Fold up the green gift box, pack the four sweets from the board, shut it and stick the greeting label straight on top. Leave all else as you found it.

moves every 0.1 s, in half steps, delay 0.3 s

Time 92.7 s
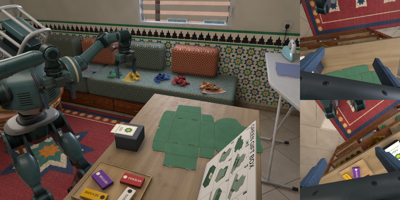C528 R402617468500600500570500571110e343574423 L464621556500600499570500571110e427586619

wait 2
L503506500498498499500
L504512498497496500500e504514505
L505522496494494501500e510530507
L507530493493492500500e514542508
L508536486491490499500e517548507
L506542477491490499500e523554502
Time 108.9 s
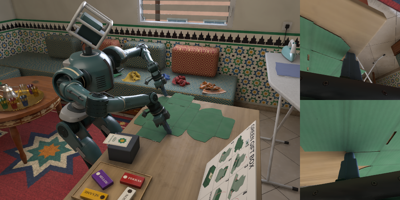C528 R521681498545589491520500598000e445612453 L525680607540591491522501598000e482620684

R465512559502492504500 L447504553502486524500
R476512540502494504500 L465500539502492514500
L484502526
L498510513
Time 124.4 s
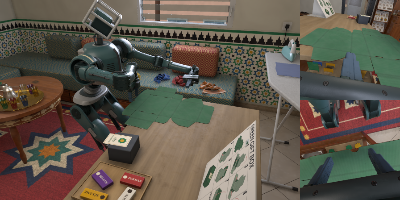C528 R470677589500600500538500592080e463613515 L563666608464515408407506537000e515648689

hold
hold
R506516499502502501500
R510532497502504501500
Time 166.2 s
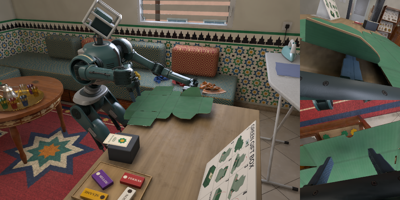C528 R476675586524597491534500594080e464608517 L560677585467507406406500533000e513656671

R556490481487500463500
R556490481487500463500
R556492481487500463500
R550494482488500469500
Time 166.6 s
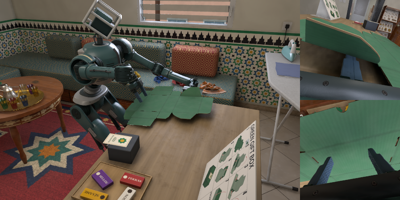C528 R487674583545588484534499594080e465605519 L560677585467507406406500533000e513656671

R539498486491500474500
R527512490494500481500
R515530493495500489500
R507542497
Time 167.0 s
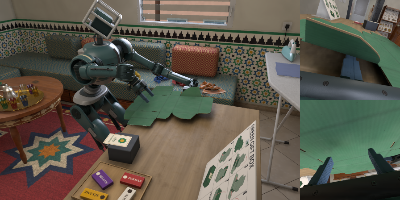C528 R499673578567570476534500594080e467604522 L560677585467507406406500533000e513656671

R501546498
R500538500 L497486500
R497524500 L493462503500502500500e503490527
L489452505500504500500e505486533
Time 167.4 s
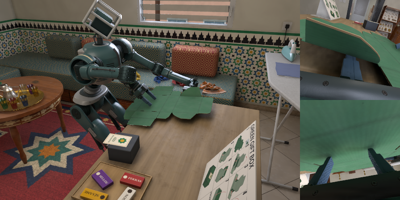C528 R502679577572564474534500594080e469608525 L560677585467507406406500533000e513656671

L488454506500506500500
L488458506500508500500
L485458507500512500500
L479458509500514500500
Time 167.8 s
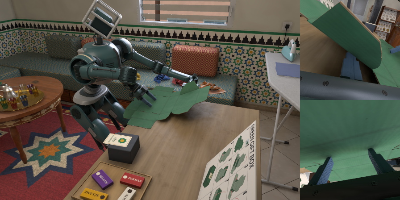C528 R502680577574562473534500594080e470610526 L558670585466508406406500535000e514655675

L471458513502514501500
L467460515502512501500
L468466514500508500500
L467470515500506500500
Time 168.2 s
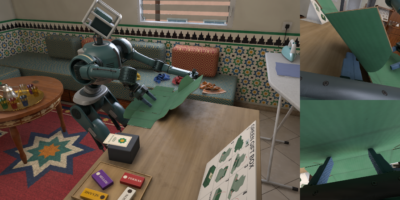C528 R502680577574562473534500594080e470610526 L554661587458509410409501542000e515652678

L460470518500508500500
L454474519
L453480518502506501500e488494543
L454484519
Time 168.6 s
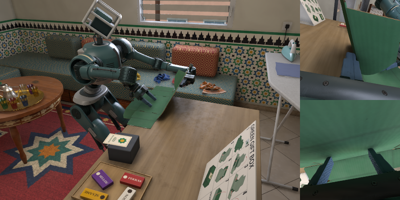C528 R502680577574562473534500594080e470610526 L547654590453510412412501547000e514651685

L456488517
L453494518501500498500
L449498520503500500500
L449502520503498500500
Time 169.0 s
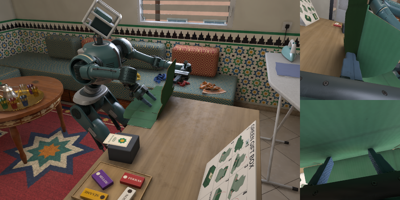C528 R502680577574562473534500594080e470610526 L538650594450511414413500550000e512650694

L457506516503498500500
L457512516504496498500
L450518518504496498500
L445524522504496498500
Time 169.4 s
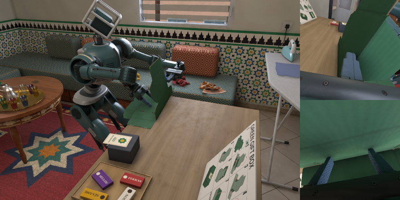C528 R502680577574562473534500594080e470610526 L526649598452513413413500548000e507650703

L450526521504496498500
L465520514503496500500
L480512508
L506500499
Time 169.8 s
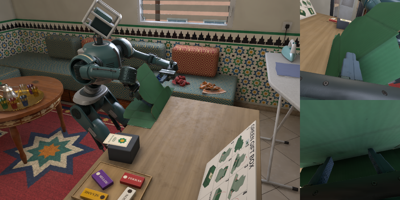C528 R502680577574562473534500594080e470610526 L516653602456516412411501545000e501649713

L534486487499506502500
L564478477498510503500e541506446
L587476469495512504500
L600482464495510504500
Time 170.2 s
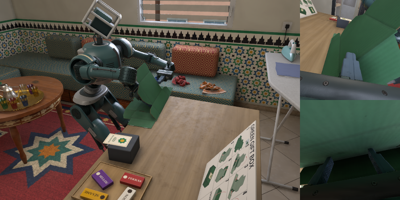C528 R502680577574562473534500594080e470610526 L514653603457516411410501544000e498648716

L601498462495504504500
L599518465496498502500
L596534473496494502500
L581540484499492502500
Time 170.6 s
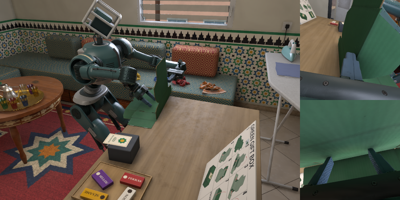C528 R502680578574562473534500594080e470610526 L531649597450512414414500550000e508650702

L563538494500492500500
L544534507505490496500
L530532524511486495500
L521530542517482493500e490490559
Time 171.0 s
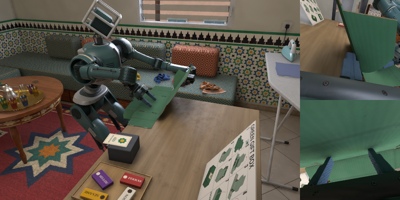C528 R502680577574562473534500594080e470610526 L549655592453509412412500548000e514651686

L518534557523478492500
L516532561523478492500
L511526550517484493500
L508518530512490497500
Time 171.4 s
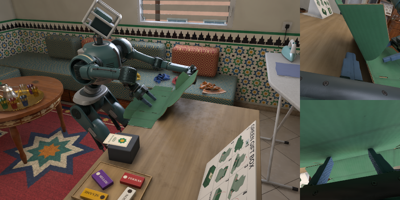C528 R502680578574562473534500594080e470610526 L555662598463519409407500538000e514650688

hold
L502504501
L503502500500500500500
hold
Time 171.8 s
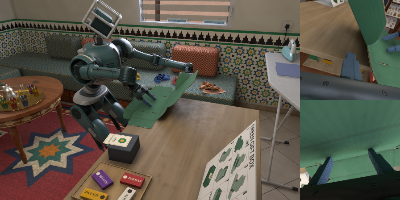C528 R502680578574562473534500594080e470610526 L557666607474531409404500528000e510648701

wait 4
L502502497
Le494522488
Le487538481
L501504498500500500500e485544477
